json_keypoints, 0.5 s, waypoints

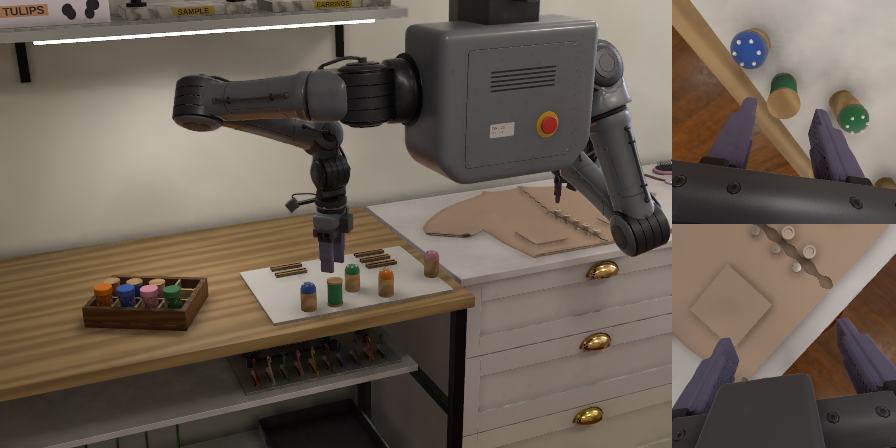R 307 -471 149, 36 -31 -88, -64 -77 0, 94. L 274 222 112, 0 0 -100, 71 -70 0, 50. Camera -1267 833 812, 87 -35 -35, -38 -92 -2
{"right": {"points": [263.3, -433.9, 254.5, 343.6, -427.4, 148.9, 270.4, -514.8, 149.4]}, "left": {"points": [273.8, 222.2, 231.5, 298.5, 197.4, 111.6, 249.0, 246.4, 111.5]}}

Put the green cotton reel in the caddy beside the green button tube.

{"right": {"points": [263.0, -433.5, 254.4, 343.4, -426.9, 148.8, 270.1, -514.2, 149.1]}, "left": {"points": [271.5, 220.3, 181.3, 296.4, 195.7, 61.4, 246.5, 244.2, 61.3]}}
